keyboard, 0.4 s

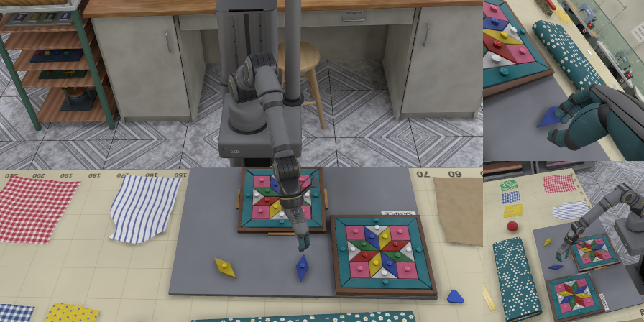R 84 1196 865, 0 100 0, 18 0 -98, 18, tips 12 24 105, 20 55 105, 6 55 105. Base. Camera 1270, -5 71 70, 100 7 0

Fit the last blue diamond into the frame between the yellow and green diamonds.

> f18 s30 e6
